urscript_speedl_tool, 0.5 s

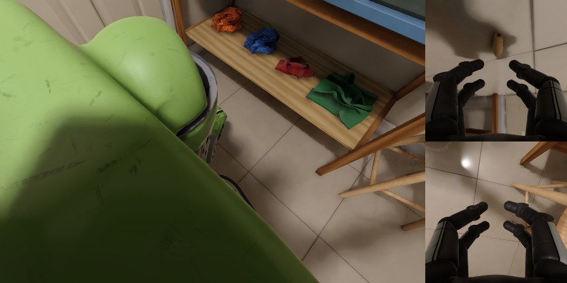R 667 471 -37, -12 98 17, 53 -8 84, 24, tips 18 -20 146, 18 20 147, -18 20 147, -18 -20 147. L -27 899 604, -19 81 56, -95 0 -32, 38, tips 19 27 147, 18 -27 147, -18 -27 147, -18 27 147. Base. Head 58 64. Camera 967, 0 90 43, 100 0 0

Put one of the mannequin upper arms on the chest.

speedl(in_tool([0.000, 0.000, 0.000, 0.00, 0.00, 0.00]), a=5) # right
rq_move(206) # right
set_thumb([0.000, 0.000, 0.000]) # right
set_index([0.000, 0.000, 0.000]) # right
set_middle([0.000, 0.000, 0.000]) # right
set_ring([0.000, 0.000, 0.000]) # right
speedl(in_tool([0.021, 0.003, 0.027, 0.00, 0.00, 0.00]), a=5) # left
rq_move(204) # left
set_thumb([0.000, -0.018, -0.004]) # left
set_index([0.000, 0.025, -0.006]) # left
set_middle([0.000, 0.025, -0.006]) # left
set_ring([0.000, -0.025, -0.006]) # left
set_base([0.000, 0.000, 0.000])
set_head([0.00, 0.00])
